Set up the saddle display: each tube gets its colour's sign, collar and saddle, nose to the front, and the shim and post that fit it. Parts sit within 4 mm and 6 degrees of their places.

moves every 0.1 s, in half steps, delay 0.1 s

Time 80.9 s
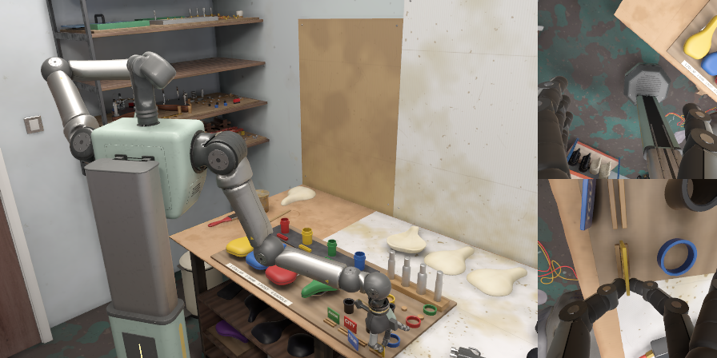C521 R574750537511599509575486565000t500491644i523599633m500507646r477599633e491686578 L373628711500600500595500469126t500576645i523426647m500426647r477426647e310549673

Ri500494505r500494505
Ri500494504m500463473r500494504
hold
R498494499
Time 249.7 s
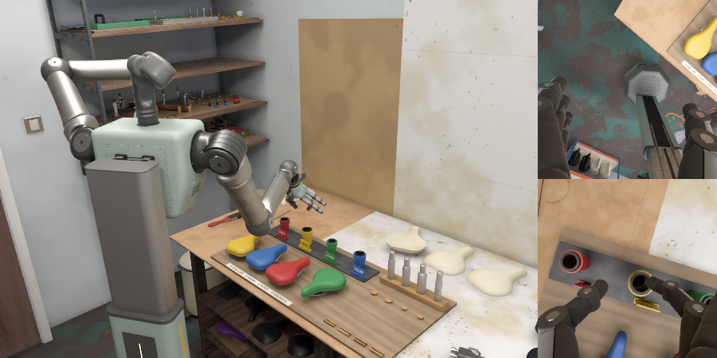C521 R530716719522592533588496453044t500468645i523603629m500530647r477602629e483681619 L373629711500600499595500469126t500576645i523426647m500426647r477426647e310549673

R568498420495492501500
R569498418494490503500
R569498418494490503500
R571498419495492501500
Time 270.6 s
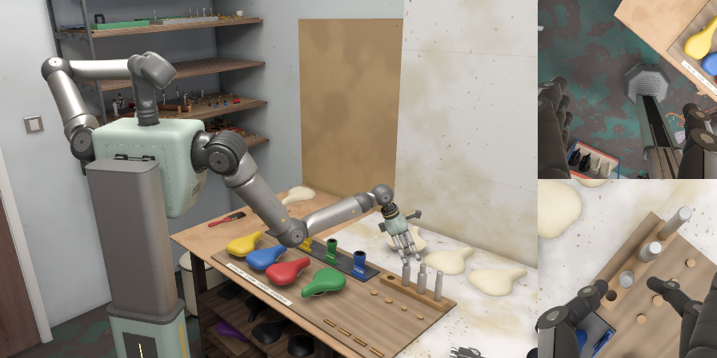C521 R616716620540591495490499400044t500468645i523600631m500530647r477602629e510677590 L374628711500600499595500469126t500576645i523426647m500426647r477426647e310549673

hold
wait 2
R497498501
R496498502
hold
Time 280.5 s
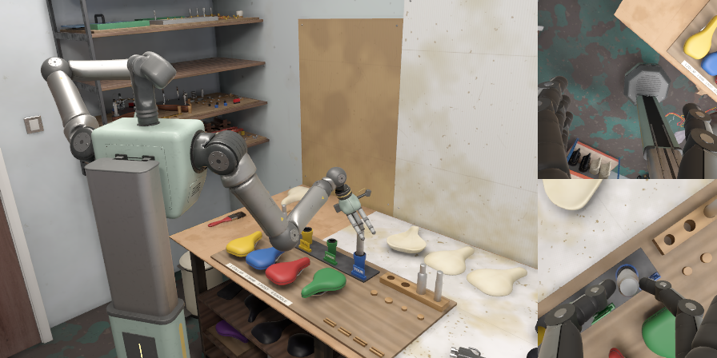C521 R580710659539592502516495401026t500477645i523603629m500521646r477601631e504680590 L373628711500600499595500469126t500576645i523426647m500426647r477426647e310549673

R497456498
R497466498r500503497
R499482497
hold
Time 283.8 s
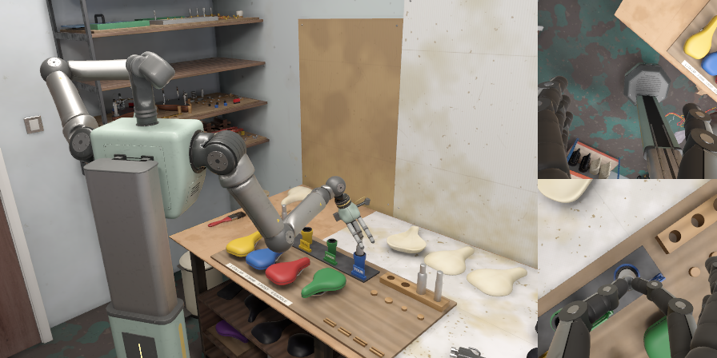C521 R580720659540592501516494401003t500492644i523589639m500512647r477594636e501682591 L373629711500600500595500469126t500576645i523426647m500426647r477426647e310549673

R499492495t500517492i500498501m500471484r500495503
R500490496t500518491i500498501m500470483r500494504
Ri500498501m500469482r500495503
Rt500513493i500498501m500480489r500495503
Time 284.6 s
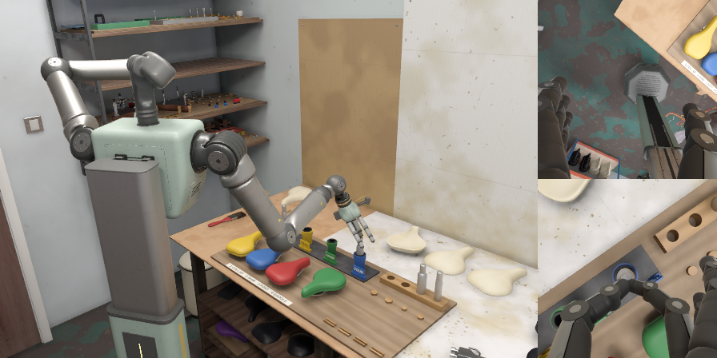C521 R580719658539592501516494402000t500494643i523585642m500506645r477585642e501682591 L373628711500600500595500469126t500576645i523426647m500426647r477426647e310549673

R499492497t500515492m500476486
R502476492500502500500t500503497i500506497m500490494r500505497
R514464480500504500500t500483501i500513492m500512501r500513491
R537470457501506498500t500475501i500513491m500525502r500513491
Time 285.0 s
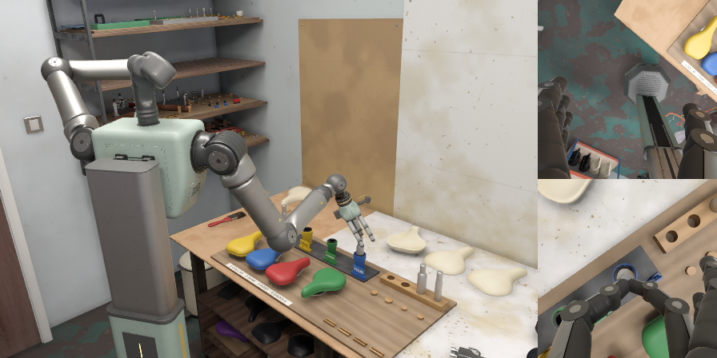C521 R580717658539592500516494401000t500494643i523586641m500506645r477586641e502681590 L373628711500600499595500469126t500576645i523426647m500426647r477426647e310549673

R555484437503508499500t500476502i500510492m500525503r500512490
R564492426503508499500m500516501
R565496425501508498500i500507494
R566498423501510498500r500502499
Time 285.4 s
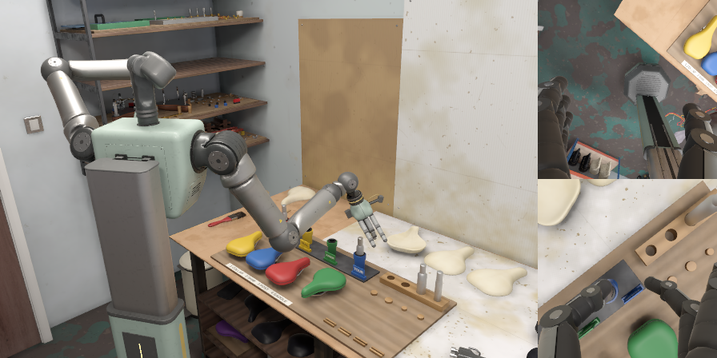C521 R591713646539592500510495401040t500471645i523597634m500529647r477600631e504681589 L373628711500600500595500469126t500576645i523426647m500426647r477426647e310549673

R565496425501510498500i500504496r500500501
R567496426501510498500t500500499m500499500r500501500
R566498423501510498500t500501500m500499500
R565500425501510498500
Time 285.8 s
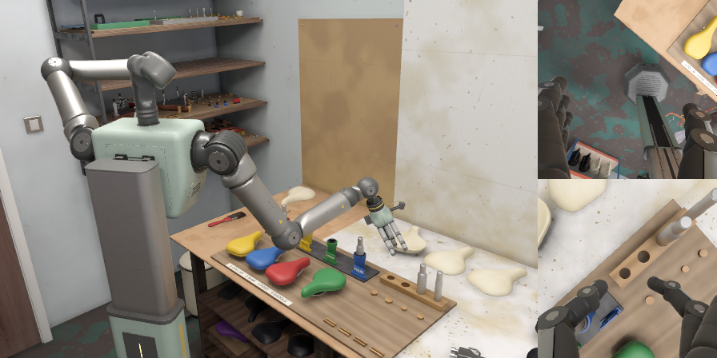C521 R606713629539592498503496400045t500468645i523602630m500531647r477603629e506679590 L373628711500600500595500469126t500576645i523426647m500426647r477426647e310549673

R563500428501510498500
R555502435501508498500
R546504446501508498500
R532508461501510498500t500499500
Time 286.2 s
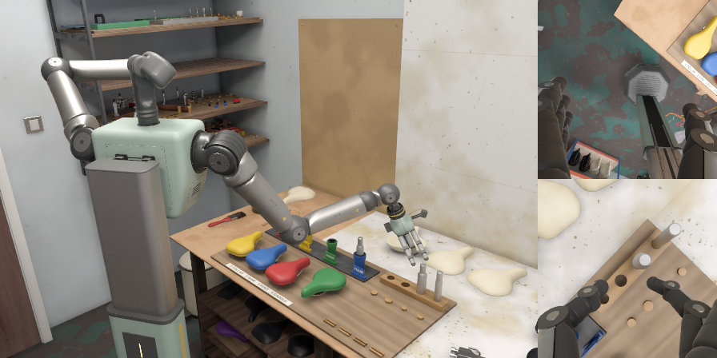C521 R620714614539592496496498400044t500469645i523602629m500530647r477603629e513675592 L374628711500600500595500469126t500576645i523426647m500426647r477426647e310549673

R521510473499508497500
R508506486499504497500
R499498497501502498500
hold
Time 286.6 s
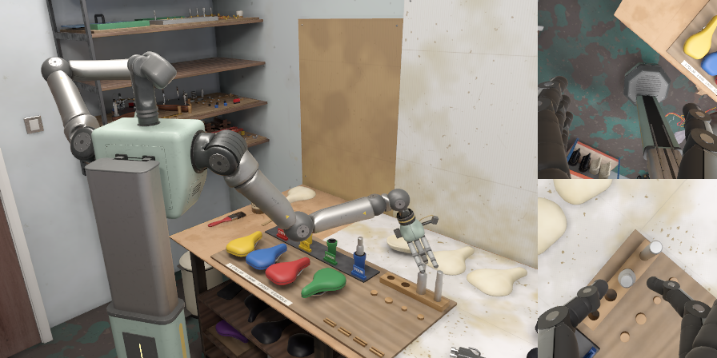C521 R626716607540591495491498400044t500468645i523602629m500530647r477603629e516673592 L374628711500600500595500469126t500576645i523426647m500426647r477426647e310549673

hold
hold
R500518500499500502500t500501500
R500540500496498502500t500504500m500496500
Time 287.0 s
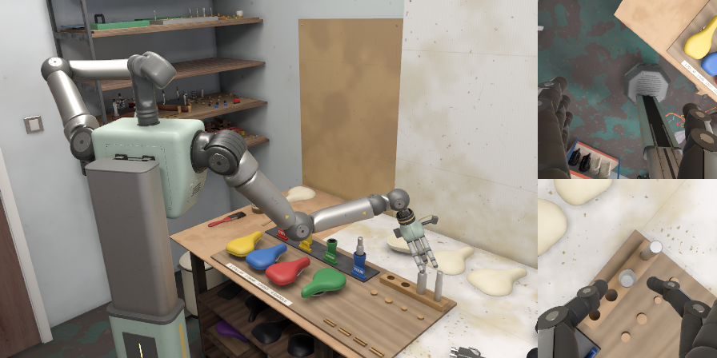C521 R626716608540591495491498400045t500468645i523602629m500530647r477603629e515673592 L373628711500600500595500469126t500576645i523426647m500426647r477426647e310549673

R500550500t500505500m500495500e501500503
R498550499t500505500m500495500e499502502
R497538498t500504499i500500501m500495499r500499500
R496520500t500510498i500497503m500485496r500497502
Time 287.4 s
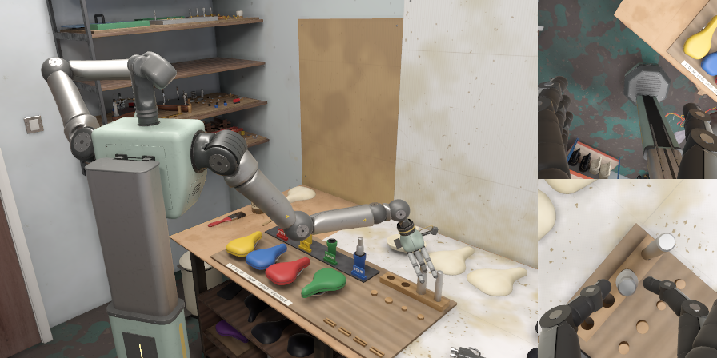C521 R626727608539592494491497400035t500472645i523602629m500525647r477602629e516673593 L374628711500600499595500469126t500576645i523426647m500426647r477426647e310549673

R496508500t500501500i500500501m500499500r500501499
Rm500503501r500502498
Ri500501499r500503498
Ri500501499r500504496
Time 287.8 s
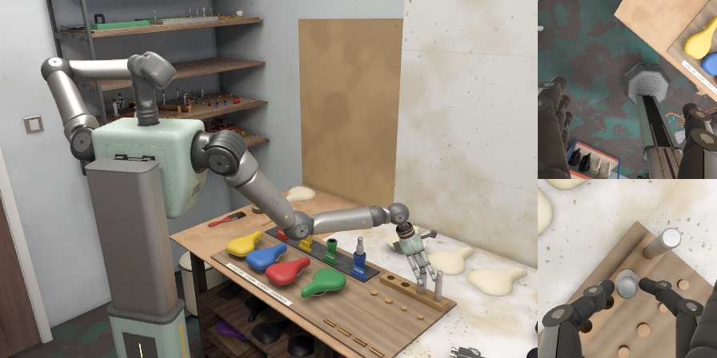C521 R626730608539592494492497400029t500475644i523601630m500522646r477599633e515673593 L373628711500600500595500469126t500576645i523426647m500426647r477426647e310549673

hold
hold
hold
R497496498i500502498
hold
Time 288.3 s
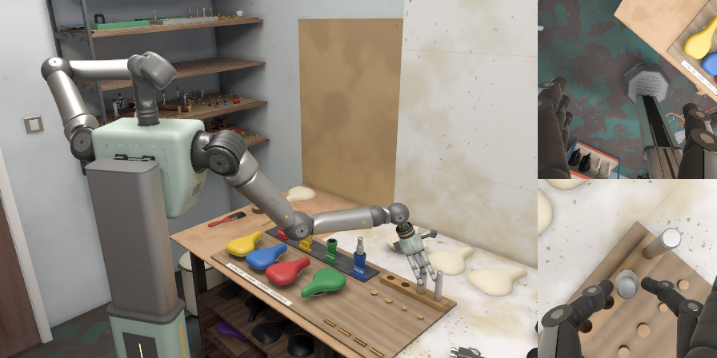C521 R626729608539592494492497400032t500474645i523601631m500524646r477602629e515673593 L374628711500600500595500469126t500576645i523426647m500426647r477426647e310549673

hold
R498496499
hold
Rt500503500i500502498m500497500
Rt500504500m500496500
Rt500504500m500496500
Rt500504500m500496500
Rt500504500m500496500
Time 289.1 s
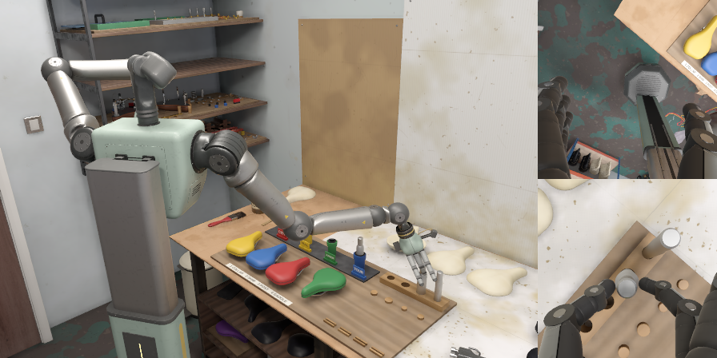C521 R626729608539592494492497400024t500478645i523600631m500520646r477603629e515673593 L374628711500600500595500469126t500576645i523426647m500426647r477426647e310549673

Rt500504500m500496500
Rt500504500m500496500
Rt500499500m500496500
Rt500509497i500501499m500486495r500498502
Rt500519491i500498501m500472485r500496504
Rt500528486i500495504m500463476r500494505
Ri500494504m500464477r500494505
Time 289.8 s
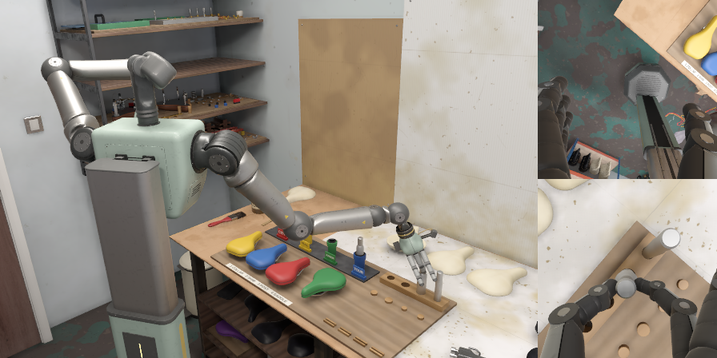C521 R626729608539592494492497400015t500482644i523598633m500514646r477601630e515673593 L374628711500600500595500469126t500576645i523426647m500426647r477426647e310549673

Ri500496503m500463478r500494505
Ri500497502m500463477r500494505
Rr500493505
hold
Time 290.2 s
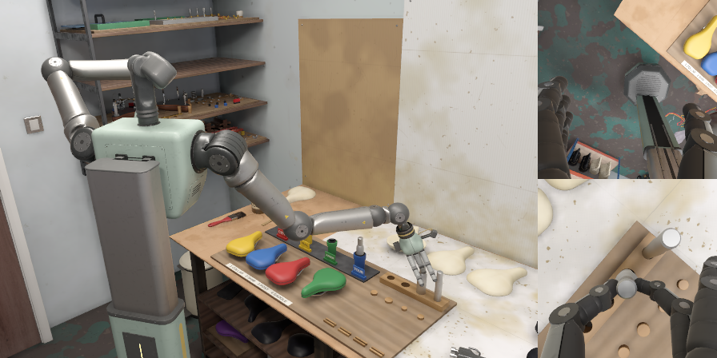C521 R626729608539592494492497400014t500483644i523589640m500514646r477595636e515673593 L374628711500600500595500469126t500576645i523426647m500426647r477426647e310549673

hold
R497472498i500502499r500496502
R496444500r500495503
R493420508500498500500
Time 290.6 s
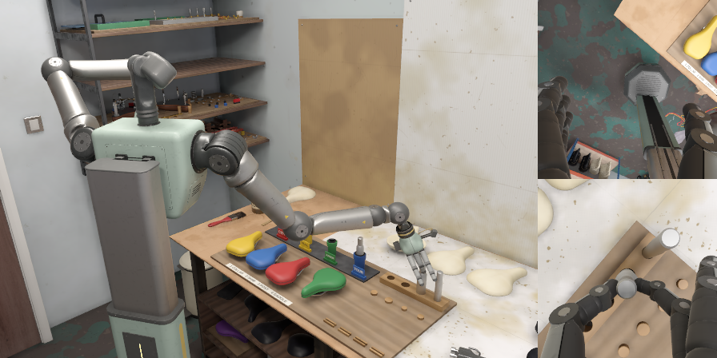C521 R626727608539592494492497400014t500483644i523587642m500514646r477588640e515673593 L374628711500600500595500469126t500576645i523426647m500426647r477426647e310549673

R487408518500494500500r500495502
R476412544500492500500
R463432566502490501500
R456456583501490503500r500496502
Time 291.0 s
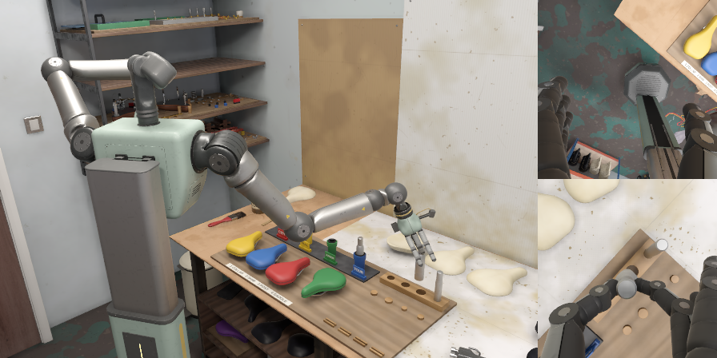C521 R623710613540592495495497400014t500483644i523589640m500514646r477582643e516673591 L374628711500600500595500469126t500576645i523426647m500426647r477426647e310549673

R453476591499490502500
R450488596500490500500
R447494594502490501500
R445496593502490501500
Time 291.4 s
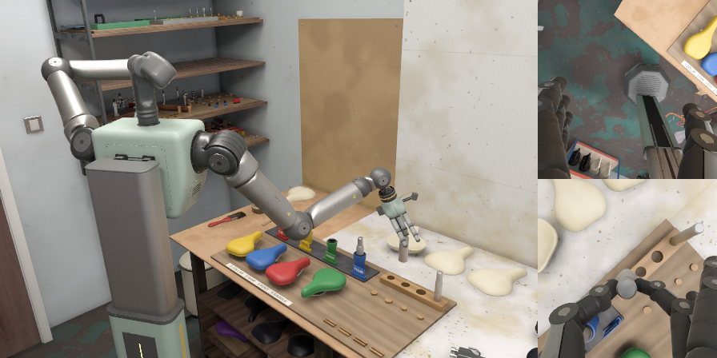C521 R614704633539592498503496400014t500483644i523589640m500514646r477578645e515673594 L374629711500600499595500469126t500576645i523426647m500426647r477426647e310549673

R443496589500490500500
R437496588500490500500
R436496585503490499500
R431496582502490501500
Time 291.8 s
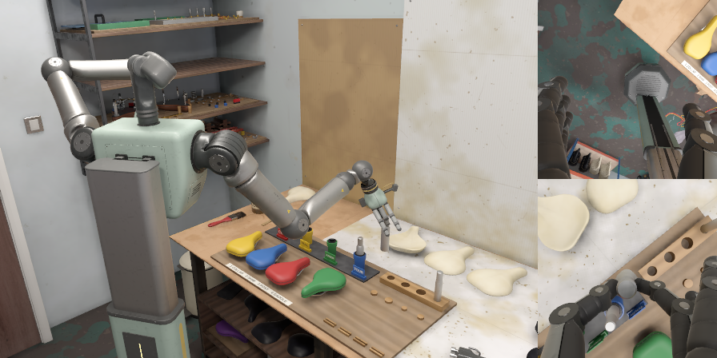C521 R601703653539592500510496401014t500483644i523589640m500514646r477578645e513674598 L373628711500600500595500469126t500576645i523426647m500426647r477426647e310549673

R425496579502490501500
R423498575502490501500
R421498572500490500500
R417496570500490500500
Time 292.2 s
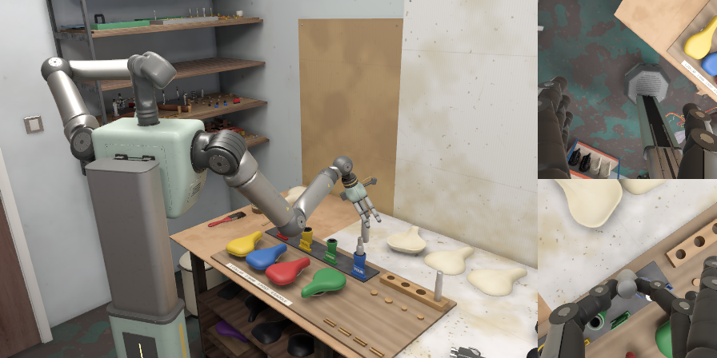C521 R586703672539592504518497402014t500483644i523589640m500514646r477578645e510674603 L373629711500600499595500469126t500576645i523426647m500426647r477426647e310549673

R417496565502490501500
R416496564502490501500
R415498566500490500500
R415498566500490500500e482498534
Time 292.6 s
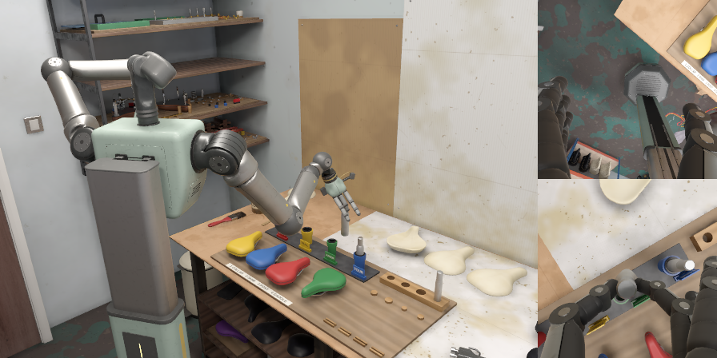C521 R567703687539592507525497403014t500483644i523589640m500514646r477578645e509674607 L373629711500600500595500469126t500576645i523426647m500426647r477426647e310549673

R415498566501490503500
R415498566502490501500
R417500565502490501500
R423502559502490501500
